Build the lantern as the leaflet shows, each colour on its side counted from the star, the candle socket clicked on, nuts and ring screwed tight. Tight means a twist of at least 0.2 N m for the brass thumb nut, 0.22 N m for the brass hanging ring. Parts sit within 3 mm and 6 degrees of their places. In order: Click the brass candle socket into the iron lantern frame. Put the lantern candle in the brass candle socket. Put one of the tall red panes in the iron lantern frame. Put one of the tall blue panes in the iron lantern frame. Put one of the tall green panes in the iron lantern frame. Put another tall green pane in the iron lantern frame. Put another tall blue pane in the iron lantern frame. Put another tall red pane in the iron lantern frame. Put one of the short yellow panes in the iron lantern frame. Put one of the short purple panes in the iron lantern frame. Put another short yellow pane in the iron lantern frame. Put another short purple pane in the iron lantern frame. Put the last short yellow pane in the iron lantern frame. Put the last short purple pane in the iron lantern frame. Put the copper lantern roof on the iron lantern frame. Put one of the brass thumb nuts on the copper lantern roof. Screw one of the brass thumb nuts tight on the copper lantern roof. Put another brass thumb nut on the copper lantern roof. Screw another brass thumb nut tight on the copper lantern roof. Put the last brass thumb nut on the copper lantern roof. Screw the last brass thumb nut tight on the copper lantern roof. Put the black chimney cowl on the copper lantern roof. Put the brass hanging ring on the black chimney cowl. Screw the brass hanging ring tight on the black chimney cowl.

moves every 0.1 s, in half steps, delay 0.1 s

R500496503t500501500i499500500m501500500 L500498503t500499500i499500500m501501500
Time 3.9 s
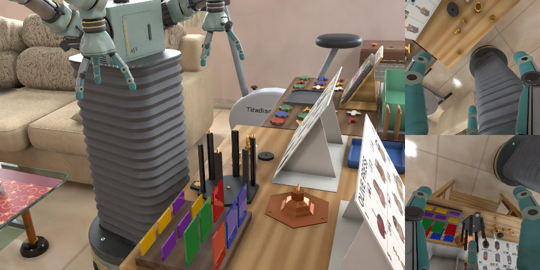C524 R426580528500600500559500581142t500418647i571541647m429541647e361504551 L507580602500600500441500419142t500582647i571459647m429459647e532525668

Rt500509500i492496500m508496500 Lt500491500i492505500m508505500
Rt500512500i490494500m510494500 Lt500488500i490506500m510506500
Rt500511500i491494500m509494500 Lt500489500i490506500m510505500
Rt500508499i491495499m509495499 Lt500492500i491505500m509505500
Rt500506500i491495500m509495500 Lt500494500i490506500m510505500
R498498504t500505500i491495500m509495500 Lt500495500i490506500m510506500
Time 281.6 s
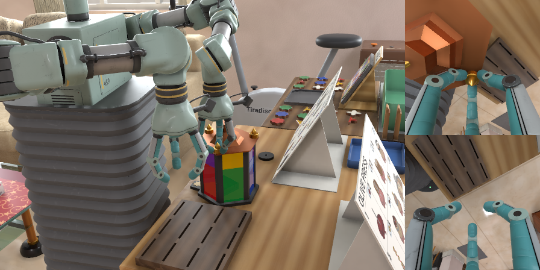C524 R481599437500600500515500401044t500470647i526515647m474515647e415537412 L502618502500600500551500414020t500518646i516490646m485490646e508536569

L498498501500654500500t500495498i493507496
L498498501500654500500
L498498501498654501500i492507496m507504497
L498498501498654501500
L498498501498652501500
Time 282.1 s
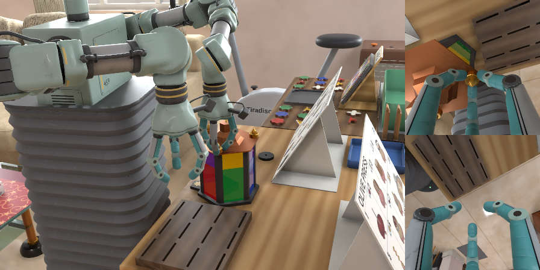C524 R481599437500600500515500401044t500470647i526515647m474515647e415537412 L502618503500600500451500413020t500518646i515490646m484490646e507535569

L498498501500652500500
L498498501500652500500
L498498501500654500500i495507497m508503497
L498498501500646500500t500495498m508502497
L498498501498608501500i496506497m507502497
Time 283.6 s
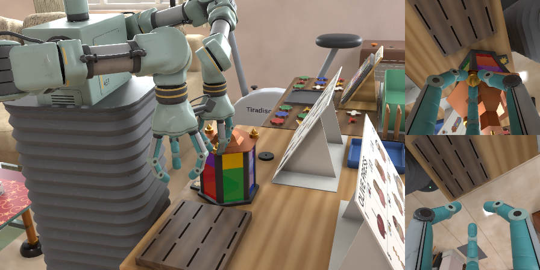C524 R481599437500600500515500401044t500470647i526515647m474515647e415537412 L502618502500600500406500535021t500519646i515491646m483491646e507534568

L498498501500542500500t500492497i493507496m513502495
L500498503500542500500
L500498503500536500500
L500498503500524500500m513501495
Lm513500495
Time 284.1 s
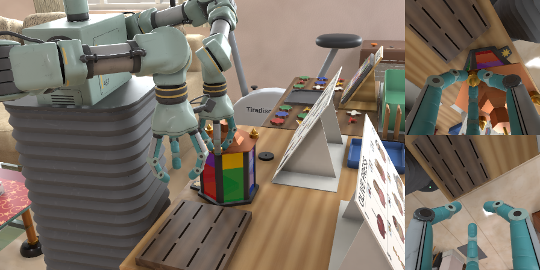C524 R481599437500600500515500401044t500470647i526515647m474515647e415537412 L502618502500600500416500554020t500519646i514491646m482492646e507534568

hold
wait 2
Lt500496498i498504498m505502498
Lt500499500i501500500m498502500
Lt500501500i502499500m497501500
Lt500503500i503498500m496500500
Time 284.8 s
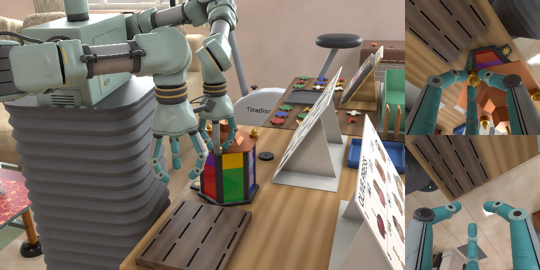C524 R481599437500600500515500401044t500470647i526515647m474515647e415537412 L502618502500600500417500556023t500520647i515490646m482489646e507533568

hold
hold
Lt500501500m500501500
Lt500501500m501500500
L497492502499476498500
L497480502499432498500
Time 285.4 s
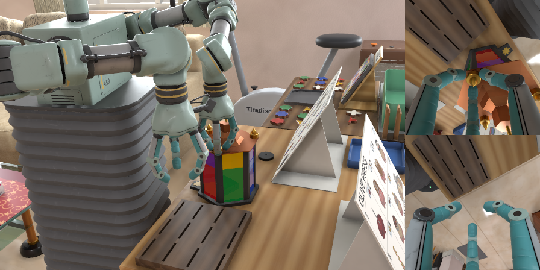C524 R481599437500600500515500401044t500470647i526515647m474515647e415537412 L502618502500600500417500556027t500522646i517489646m480490646e507533568

L497478502499390498500t500501500i501500500
L497484502500366500500i502500500m499500500
L497500502500356500500i502500501m499499501
L500512503500352500500
L498516504500376500500t500495500i497502501m503501501
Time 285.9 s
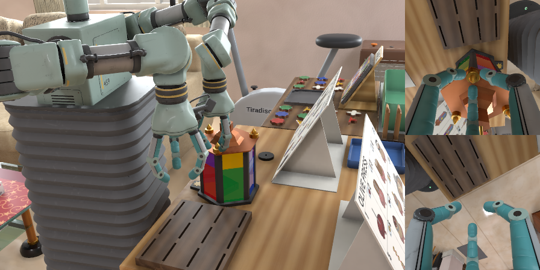C524 R481599437500600500515500401044t500470647i526515647m474515647e415537412 L502616502500600500404500474030t500523646i519489646m480489647e507533568

L498510504500418500500m504502500
Li496502500m505502500
Lt500496498i493504497m507504497
Lt500491496i487507493m513508493
Lt500489494i485509491m515510491
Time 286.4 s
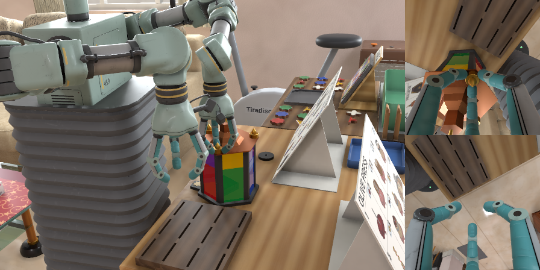C524 R481599437500600500515500401044t500470647i526515647m474515647e415537412 L502618503500600500419500441021t500518646i516491646m484490646e507534568

L498498501t500492496i488507493m512508493
Lt500494497i491505495m510506495
L498498501499506498500t500493497i489506495m512507494
L498498501499514498500t500491496i488507494m513508493
L498498501499524498500i488507493
L498498501500530500500t500489495i486509492m516509491
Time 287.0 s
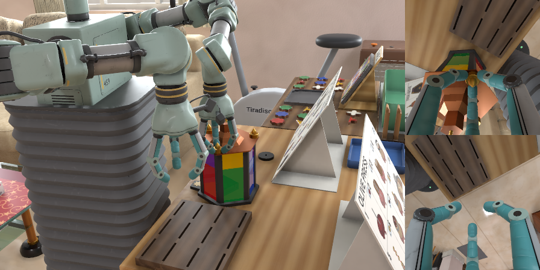C524 R481599437500600500515500401044t500470647i526515647m474515647e415537412 L502618502500600500416500446020t500518645i515491646m483491646e507534568

L497498502500532500500t500488494i484510490m518509490
L497498502500532500500t500486493i483512489m521510488
L497498502498532501500m521509488
L497496502498532501500m522509488
L498496504498532501500i483513489m523508488
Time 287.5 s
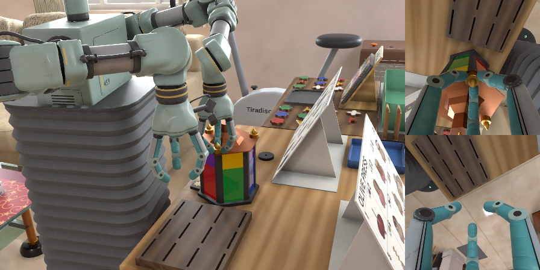C524 R481599437500600500515500401044t500470647i526515647m474515647e415537412 L502618502500600500406500466019t500518645i514490645m482493646e507534568

L498496501500532500500t500486493i484514489
L498498501500532500500
L498496501500532500500i485515489m523507488
L497496502500532500500i486516489m523505488
L497496502500532500500
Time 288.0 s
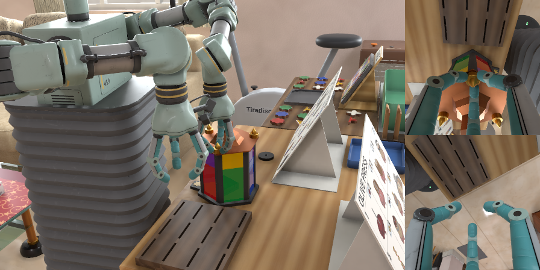C524 R481599437500600500515500401044t500470647i526515647m474515647e415537412 L502618502500600500401500486019t500517645i512489645m482494646e507534568

L498496501499532498500i487517489m524503488
L498496501499532498500i488518489
L500496503499528498500
Li488519489m525502488
L500496503500510500500
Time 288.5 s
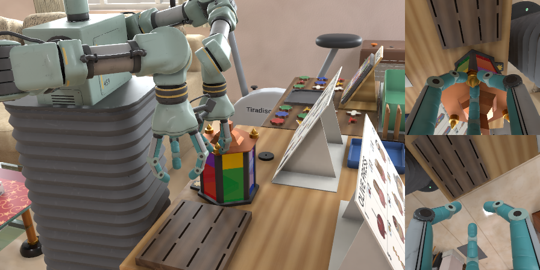C524 R481599437500600500515500401044t500470647i526515647m474515647e415537412 L502618502500600500400500505019t500517645i512489645m482494646e507534568

hold
Li489520489m526501487
hold
Lt500489495i489513492m517504492
Lt500496498i495503498m505503498
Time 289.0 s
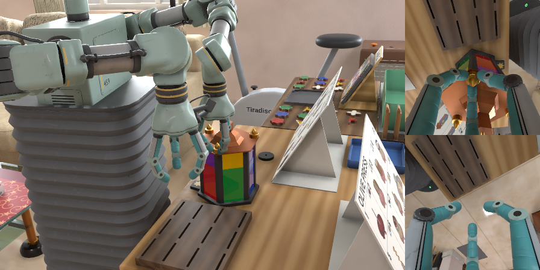C524 R481599437500600500515500401044t500470647i526515647m474515647e415537412 L502618503500600500400500507019t500518645i516493645m486490645e507534568

Lt500501500i499498500m497502501
Lt500502500i501498500m497501500
Li501498500m497500500
L497498502
L497498502500494500500i501499500
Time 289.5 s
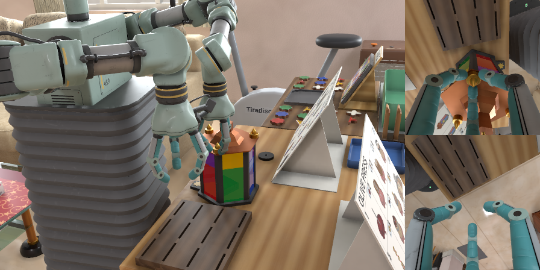C524 R481599437500600500515500401044t500470647i526515647m474515647e415537412 L502618502500600500400500507024t500521646i517490646m481490646e507534568

L497490502500462500500
L498486504500424500500
L498490504500392500500
L498502504500384500500t500498501i498501501m500499500
L498508504500412500500t500497501
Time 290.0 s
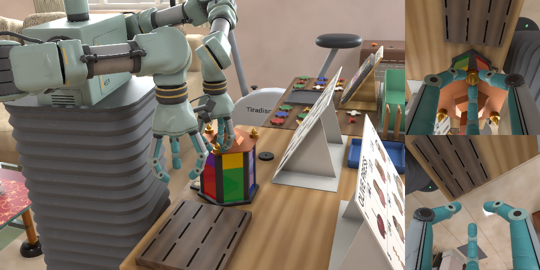C524 R481599437500600500515500401044t500470647i526515647m474515647e415537412 L502617502500600501411500454024t500520646i517490646m481490646e507533568

Lt500497501
L500502503499480498500t500495498i493504497m508505497
Lt500489494i484509491m517510492
Lt500492496i489506494m512507495
Lt500492496i488506494m512507495
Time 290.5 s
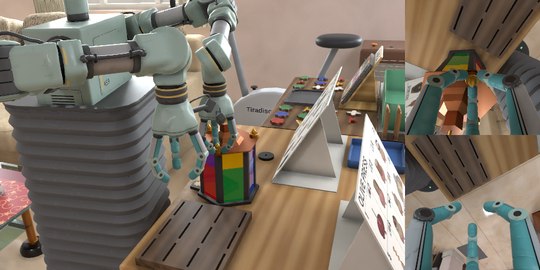C524 R481599437500600500515500401044t500470647i526515647m474515647e415537412 L502618502500600500419500441020t500518646i515492646m483490646e507534568

Lt500490495i487506493m514508493
L497498502500502500500i485507492m515509492
L497498502500510500500i486507492
L497498502500520500500
L498496501500526500500t500489495i485507492
L498496501500530500500
L498496504500532500500
